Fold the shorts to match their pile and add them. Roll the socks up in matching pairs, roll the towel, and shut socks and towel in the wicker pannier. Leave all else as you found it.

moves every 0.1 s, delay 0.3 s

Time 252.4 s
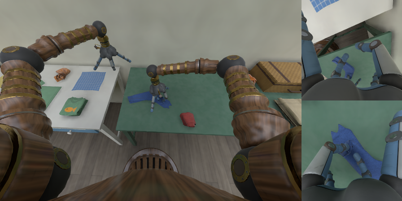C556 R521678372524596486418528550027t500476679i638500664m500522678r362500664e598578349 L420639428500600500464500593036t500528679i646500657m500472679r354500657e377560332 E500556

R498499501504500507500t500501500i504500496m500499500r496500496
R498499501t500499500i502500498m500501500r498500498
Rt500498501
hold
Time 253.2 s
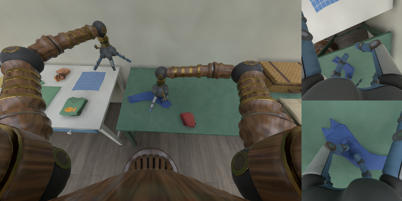C556 R519678373503600499415504552026t500477679i646500657m500522678r354500657e613580343 L420639428500600500464500593036t500528679i646500657m500472679r354500657e377560333 E500556

R500483499497500497500
R502486498498500498500
R504488497
R506489495501500501500
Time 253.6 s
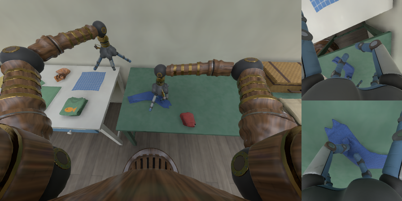C556 R519674373506600497415507552026t500477679i646500657m500523678r354500657e611577344 L420639428500600500464500593036t500528679i646500657m500472679r354500657e376560333 E500556

R508490494501500502500
R510491493501500502500
R512492491501500502500
R514492489501500502500
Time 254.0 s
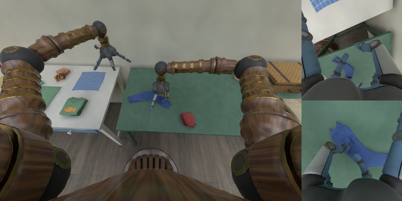C556 R521669372506600496415507552026t500477679i646500657m500523678r354500657e613574344 L420639428500600500464500593036t500528679i646500657m500472679r354500657e377560332 E500556

R516493488501500502500e520497488
R517495488501500502500e519496488
R519497487501500502500e521496486
R518498487501500502500
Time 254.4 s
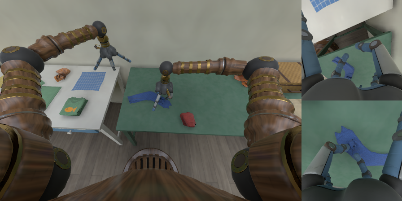C556 R525666369503600498415504552026t500477679i646500657m500523678r354500657e620572340 L420639428500600500464500593036t500528679i646500657m500472679r354500657e376560333 E500556

R512498491
hold
hold
R499500499500500500500
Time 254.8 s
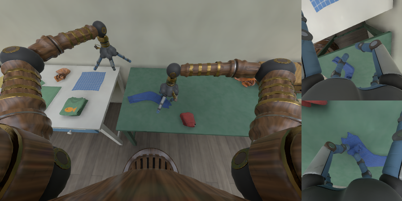C556 R533665363500600500415500552026t500477679i646500657m500523678r354500657e630570334 L420639428500600500464500593036t500528679i646500657m500472679r354500657e376560333 E500556

R500500499
R502505498t500503498i498500502m500496498r502500502
R504511496501500501500t500501500i499500500m500499500r501500500
R504513496t500502499i499500501m500497499r501500501
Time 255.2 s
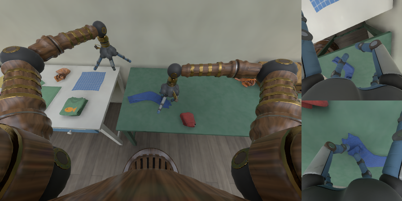C556 R534665363500600500415500552026t500477679i646500657m500523678r354500657e631570333 L420639428500600500464500593036t500528679i646500657m500472679r354500657e377560333 E500556

R504513496t500504498i495500504m500494497r505500504
R503514497500501501500t500507497i492500506m500490495r508500506
R502514497m500492496
R502513498501500500500t500503499i492500506m500496498r508500506
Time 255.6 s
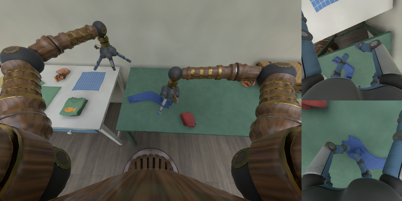C556 R535669362499600501415499552023t500479678i645500658m500521678r355500658e632573331 L420639428500600500464500593036t500528679i646500657m500472679r354500657e376560333 E500556

R502514498t500494503i507500494m500509505r493500494
R501514499500500499500i508500494r492500494e495507503
R501513499499500499500i509500493r491500493e494505504
Rt500498501
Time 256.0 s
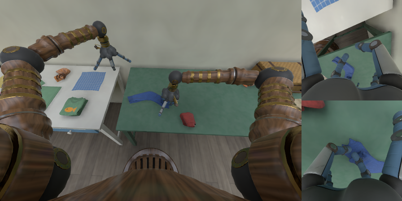C556 R536675362498600501415498553007t500485675i636500665m500512673r364500665e633578330 L420639428500600500464500593036t500528679i646500657m500472679r354500657e376560333 E500556

R500502498
R500499499r499500499
hold
hold
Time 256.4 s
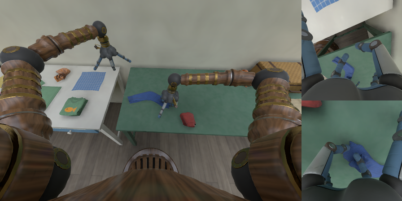C556 R536680361499600500415500553023t500479678i645500658m500521679r355500658e632580331 L420639428500600500464500593036t500528679i646500657m500472679r354500657e376560333 E500556

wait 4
R500500499
R500501499
R500502499
hold
R500501499
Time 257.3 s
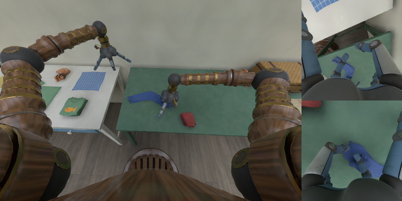C556 R536680362499600500415499553024t500478679i646500658m500521679r354500657e632580331 L420639428500600500464500593036t500528679i646500657m500472679r354500657e376560333 E500556

R500502499
R500502499
R500502499
hold
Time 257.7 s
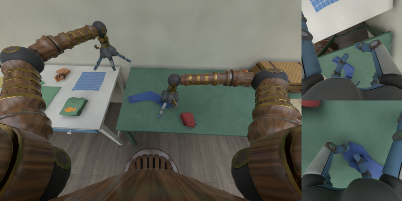C556 R536681361499600500415499553024t500478679i646500658m500521679r354500657e632580331 L420639428500600500464500593036t500528679i646500657m500472679r354500657e376560333 E500556

hold
Rt500502500m500499501
R500502499t500505500m500497501
R499502500m500497501
R499501500t500505500m500497501
R499501500t500505500m500497501
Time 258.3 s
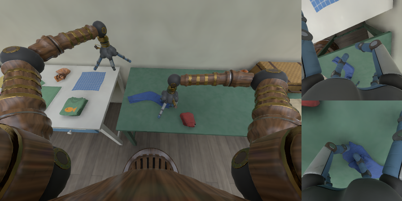C556 R536682362499600500415499553021t500479679i646500658m500520678r354500657e632581331 L420639429500600500464500593036t500528679i646500657m500472679r354500657e377560333 E500556

R499502500t500505500m500497501
R498502500t500505500m500496501
R499501500t500505500m500497501
R499501500t500505500m500497501
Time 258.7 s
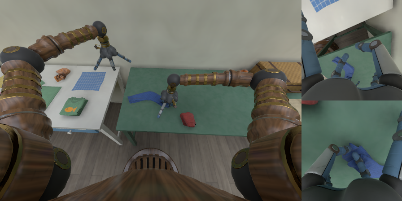C556 R535681362499600500415499553009t500486679i646500658m500514678r354500657e631581331 L420639429500600500464500593036t500528679i646500657m500472679r354500657e377560333 E500556

R499501500t500505500m500496501
R499502500t500506500m500496501
R499502500t500502499m500495502
Rt500508496i499500501m500494497r501500501
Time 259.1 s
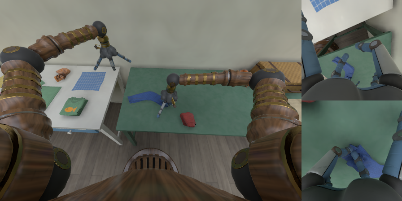C556 R534681363499600500415499553000t500490680i646500658m500509679r354500657e630581332 L420639429500600500464500593036t500528679i646500657m500472679r354500657e377560333 E500556

R500503499t500513493i494500505m500489493r506500505
R500502498t500516492i492500506m500487491r507500506
Ri492500506r508500506
Ri492500506r508500506
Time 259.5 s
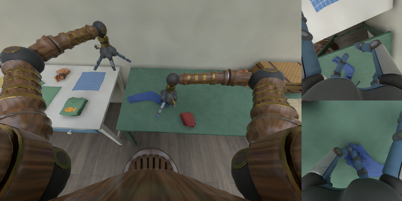C556 R534681363499600500415499553000t500489682i645500658m500506681r354500657e630581333 L420639429500600500464500593036t500528679i646500657m500472679r354500657e377561333 E500556

Ri492500505r508500506
Ri492500505r508500505
R500500499i492500505r508500505
R499494500500500499500i492500505r508500505
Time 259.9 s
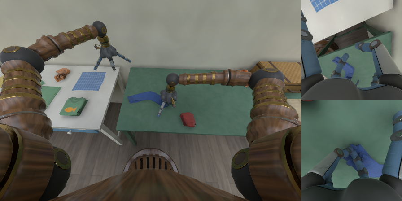C556 R534681363499600500415499553000t500492681i636500665m500506679r363500664e629581332 L420639429500600500464500593036t500528679i646500657m500472679r354500657e376560333 E500556

R498487501i492500504r508500505
R496484502497500496500i492500504r509500505
R494485505495500492500i493500504r509500504
R490487508493500489500r507500503
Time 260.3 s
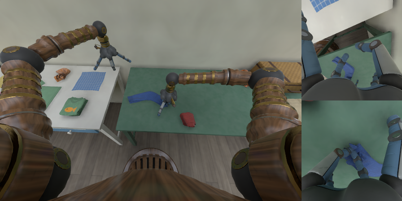C556 R533679363500600500415500553000t500493680i625500672m500507680r373500671e629580333 L420639428500600500464500593036t500528679i646500657m500472679r354500657e376560333 E500556

R488489509492500488500i496500502r504500502
R488493509492500487500
R489498509492500486500t500502498i511500494m500498498r488500494e451494524
R489501509492500486500i519500489r481500489
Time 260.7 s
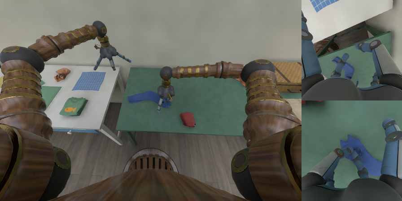C556 R530674366512599492416515552000t500493680i618500676m500507680r383500676e620576340 L420639429500600500464500593036t500528679i646500657m500472679r354500657e376560333 E500556

R488502509492500487500i521500487r479500487
R489504509492499488500t500504498i515500490m500495498r485500490
R490505509493499488500t500505497i508500495m500495497r493500495
R490508508494500489500t500504497i502500499r498500499
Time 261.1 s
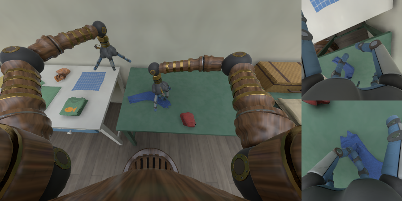C556 R526673370532593480421538549000t500492680i629500670m500508680r371500670e600573349 L420639428500600500464500593036t500528679i646500657m500472679r354500657e377560333 E500556

R491510507495500491500t500510495i496500503m500489494r503500502
R495507504497500494500t500513494i493500505m500485492r508500506
Ri492500506
Ri492500505r508500505
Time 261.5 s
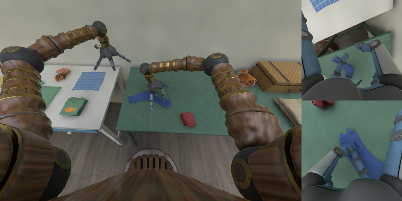C556 R522675373547583470429556543000t500492680i640500663m500507679r360500663e580577354 L420639428500600500464500593036t500528679i646500657m500472679r354500657e377560332 E500556

Ri492500505r508500505
Ri492500505r508500505
Ri492500505r508500505
R501498499502500502500t500510494i494500503m500486492r506500503
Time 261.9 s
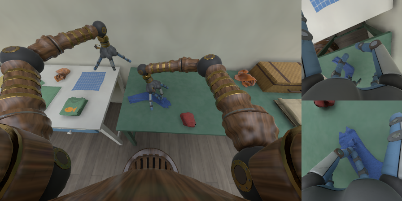C556 R521677374550581469431559542000t500493680i630500669m500508680r370500669e573579354 L420639428500600500464500593036t500528679i646500657m500472679r354500657e377560332 E500556

R504493496505499507500t500501497i504500497m500496495r496500497
R507488494507499512500t500492499i516500490m500513501r484500490e537486496
R509487492508500514500t500485498i516500489m500518500r480500487
R509490492509500514500t500485501i516500489m500518501r483500487
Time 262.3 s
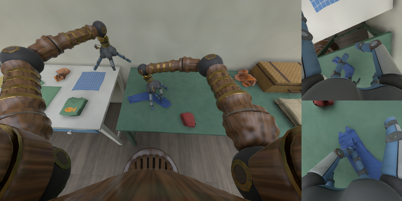C556 R521676374548583471430556544000t500493680i622500674m500508680r378500674e575579354 L420639428501600500464500593036t500528679i646500657m500472679r354500657e377560332 E500556

R509493492509500514500t500488500i511500491m500510499r490500492
R510496491508500514500m500504500
R512498490508500514500
R512499490508501514500e546503478
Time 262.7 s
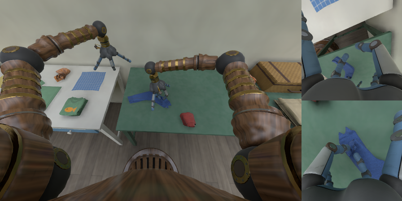C556 R523672372533592481421538548022t500480679i638500664m500521679r360500662e593573351 L420639428500600500464500593036t500528679i646500657m500472679r354500657e377560333 E500556

R513499489508501514500
R515499488508500514500
R516500488508500514500
R514500489507500512500
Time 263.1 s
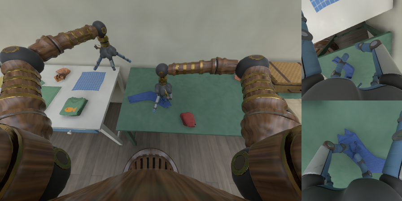C556 R527672368510599495415512552032t500474679i646500658m500526679r354500658e614573343 L420639428500600500464500593036t500528679i646500657m500472679r354500657e376560332 E500556

R508499493504500507500
hold
hold
R499500500
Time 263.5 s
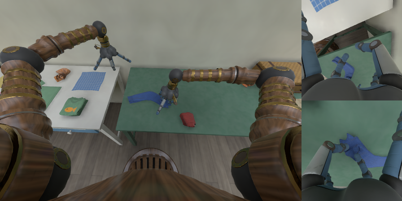C556 R532672365492600505415490552032t500474679i646500658m500526679r354500658e633577330 L420639428500600500464500593036t500528679i646500657m500472679r354500657e376560333 E500556

hold
hold
R502504498501500501500
R503510497
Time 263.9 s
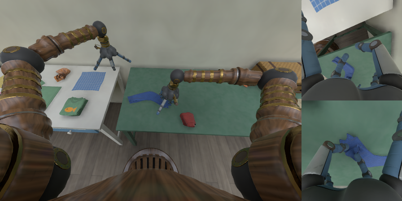C556 R533672364491599505415490552032t500474679i646500658m500526679r354500658e635577328 L420639428500600500464500593036t500528679i646500657m500472679r354500657e377560333 E500556

R502513497501500501500
R501514498501500501500e501508498
R501514498500500501500e498507500
R500513498
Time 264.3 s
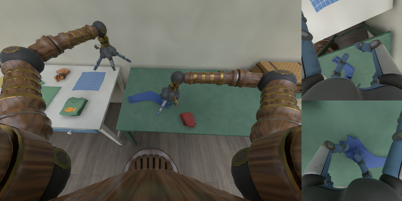C556 R533674364490599506415488552032t500474679i646500658m500526679r354500658e636579327 L420639428500600500464500593036t500528679i646500657m500472679r354500657e376560333 E500556

R500509498
R501504499
hold
Rt500499501m500501500
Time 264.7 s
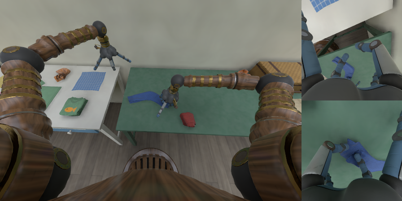C556 R533681363489599506415487552031t500474679i646500658m500525679r354500658e636582327 L420639428500600500464500593036t500528679i646500657m500472679r354500657e376560333 E500556

Rt500499501m500499500
R500501501501500500500t500503501m500495500
R498501502502500501500t500504501
R498501502502501502500t500504501m500495500
R498501501501501502500t500504500m500495500
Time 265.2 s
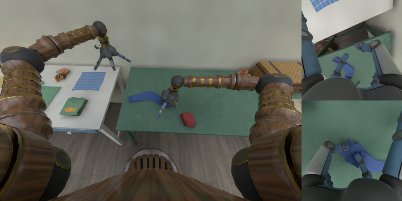C556 R533681364489599506415487552030t500475678i646500658m500525679r354500658e636583327 L420639429500600500464500593036t500528679i646500657m500472679r354500657e377560333 E500556

R498501501501500502500t500504500m500496500
R498501501502500503500t500504500m499496500
R498501501502500503500t500503501m499496501
R499500500502500503500t500503501m499496501
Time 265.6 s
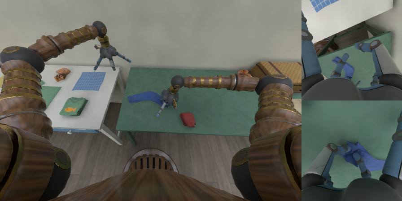C556 R532681365487599508416485552018t500482678i646500658m501519679r354500658e637584326 L420639429500600500464500593036t500528679i646500657m500472679r354500657e376560333 E500556

R498500500503500504500t500503501m499496501
R498501501503500504500t500504500m499495500
R499501501503500505500t500504500m500495500
R499501500504500506500t500504500m500494501
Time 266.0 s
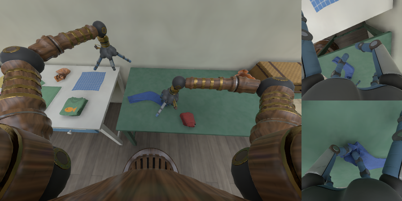C556 R531681365483598510417480551006t500487678i646500658m501513679r354500658e638586324 L420639429500600500464500593036t500528679i646500657m500472679r354500657e376560333 E500556

R499501500503500505500t500505500m500494501
Rt500502499m500494499
Rt500506497i498500502m500491495r501500501
Rt500509495i493500506m500486493r505500504
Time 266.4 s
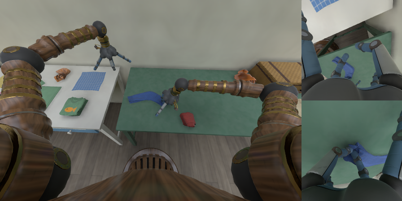C556 R530681366476596515418472550000t500491679i646500658m500509680r354500658e642589319 L420639429500600500464500593036t500528679i646500657m500472679r354500657e376560333 E500556

Rt500511494m500484492r509500508
Ri492500506
Rt500510494i492500506r508500506
Ri492500506r508500506
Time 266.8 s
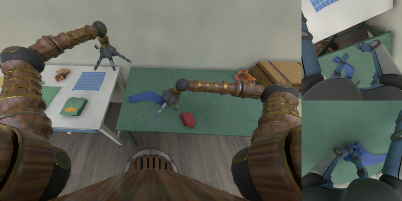C556 R530681366474595516419469550000t500492680i642500661m500506681r357500661e643590318 L420639429500600500464500593036t500528679i646500657m500472679r354500657e377561333 E500556

Ri492500505r508500506
R500501499499500497500i492500505r508500505
R499498500496500493500i492500505r504500502
R498496501493500489500i492500505
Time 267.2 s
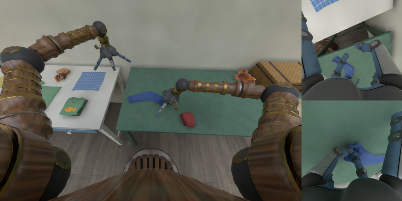C556 R530681366474595516419469550000t500492680i633500668m500506681r367500668e643590318 L420639429500600500464500593036t500528679i646500657m500472679r354500657e376561333 E500556

R497494502493500488500i493500504r504500502
R496493502493500488500r507500504e468481532
R496492502493500488500
R495491502493500488500i498500501r505500502
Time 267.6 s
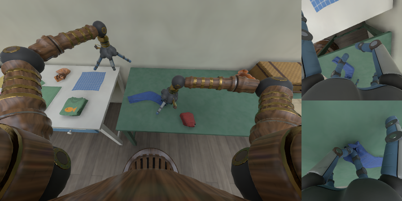C556 R530680366485598510416482551000t500492680i623500674m500506682r373500671e638586324 L420639429500600500464500593036t500528679i646500657m500472679r354500657e376560333 E500556

R495491503492500488500i498500501r503500501
R494491505492500488500r502500501
R493491505493500489500r504500501
R495493504495500491500i499500500
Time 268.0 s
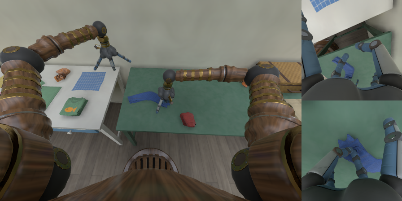C556 R529677367502600499415502552000t500492680i620500676m500506682r380500676e625579336 L420639428500600500464500593036t500528679i646500657m500472679r354500657e376560333 E500556

R498496502r503500501
Ri499500500
Ri498500501
hold
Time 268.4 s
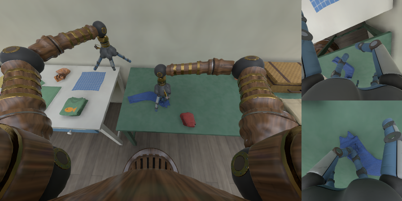C556 R527674369517598490416520551000t500492680i618500676m500506682r385500677e611575344 L420639428500600500464500593036t500528679i646500657m500472679r354500657e377560332 E500556

hold
R501496498500494501500i499500500
R503493496500487503500t500506496i504500498m500489494r495500498e505494498
R504492495501484504500t500493499i516500491m500505498r482500491e507492497
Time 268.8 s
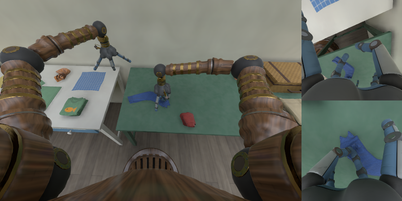C556 R527674369517598490416520551000t500492680i616500677m500506682r385500677e610574345 L420639428500600500464500593036t500528679i646500657m500472679r354500657e376560333 E500556

R504493495501484503500t500485500i524500485m500519497r478500487
R504493496500484503500t500482500i521500486m500523499r478500485
R503493496500485503500t500486500i515500489m500520500r484500488
R503495496500485503500i509500493
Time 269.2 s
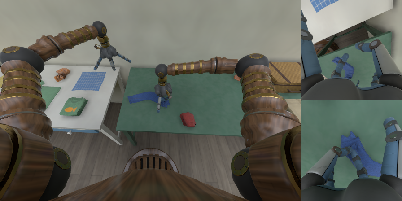C556 R528671368515599494408516535000t500488679i625500673m500506680r374500672e613572344 L420639428500600500464500593036t500528679i646500657m500472679r354500657e377560333 E500556

R503495496500484504500
R503496496501484504500i503500498e509495495
R503496496501485503500e507496496
R504497497500485503500e508500495
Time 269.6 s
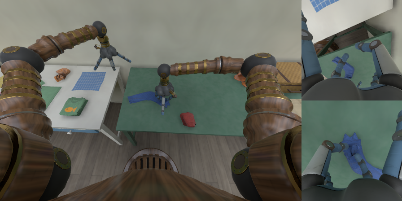C556 R529669367511599497401512512036t500472679i644500659m500528679r355500658e617570342 L420639428500600500464500593036t500528679i646500657m500472679r354500657e377560333 E500556

R503498497500485503500e508500495
R503499497500485503500
R504499497500484502500
R503500497500484501500
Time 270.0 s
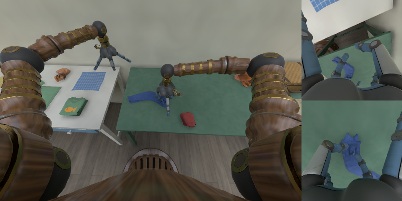C556 R530667366507600500401507488037t500472679i646500657m500529679r354500658e621568340 L420639428500600500464500593036t500528679i646500657m500472679r354500657e377560333 E500556

R503500497500485501500
R503501497499485501500e502496499
R504501497499484501500
R503501497500484501500
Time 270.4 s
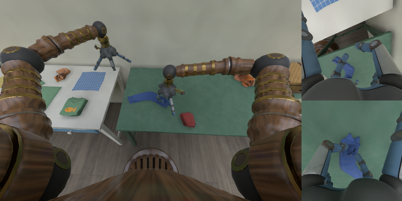C556 R531668365504600501406504467037t500472679i646500658m500529679r354500658e624568338 L420639428500600500464500593036t500528679i646500657m500472679r354500657e376561333 E500556

R503501497500484501500
R503502497499484501500
R503503497499485501500
R503503498500485501500
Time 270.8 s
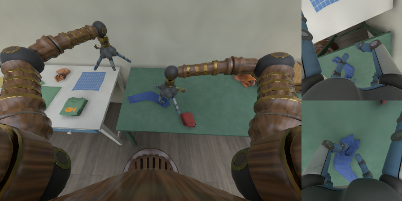C556 R532668364503600501416503446037t500472679i646500658m500529679r354500658e626566337 L420639428500600500464500593036t500528679i646500657m500472679r354500657e376561333 E500556

R503503498500484501500
R503504497499484501500e500499500
R503505497499486501500
R502503499500491500500
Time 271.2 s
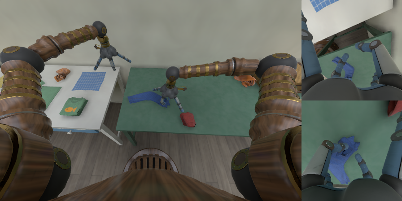C556 R533670363501600500434501425037t500472679i646500658m500529679r354500658e627566336 L420639428500600500464500593036t500528679i646500657m500472679r354500657e376560333 E500556

hold
hold
R501504499
R500510500
